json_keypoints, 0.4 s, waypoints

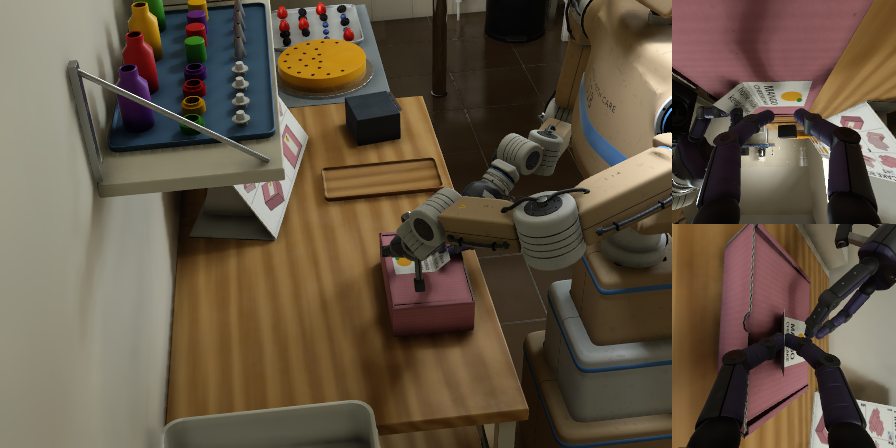R 382 18 92, 70 48 -53, 61 -2 79, 0, tips 0 -5 145, 0 5 146. L 453 36 106, -2 -71 -71, 100 -2 0, 22, tips 0 20 146, 0 -19 147. Base. Camera 663 1478 1237, -4 -81 -59, -99 9 -6
{"right": {"points": [298.4, -40.2, 155.7, 376.1, 17.8, 84.3, 388.4, 17.4, 100.1], "thumb": [0.0, -5.4, 145.0], "index": [0.0, 4.7, 146.2]}, "left": {"points": [455.4, 120.8, 191.0, 474.6, 35.5, 106.1, 432.4, 36.3, 106.2], "thumb": [0.0, 19.8, 145.9], "index": [0.0, -18.9, 146.6]}, "base": [0.0, 0.0, 0.000]}

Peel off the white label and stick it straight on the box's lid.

{"right": {"points": [297.8, -40.1, 156.0, 375.3, 18.0, 84.5, 387.6, 17.6, 100.3], "thumb": [0.0, 20.7, 128.8], "index": [0.0, -34.2, 117.2]}, "left": {"points": [454.3, 106.6, 164.5, 473.5, 21.3, 79.5, 430.6, 22.3, 79.6], "thumb": [0.0, 20.4, 146.6], "index": [0.0, -19.3, 146.7]}, "base": [0.0, 0.1, 0.000]}
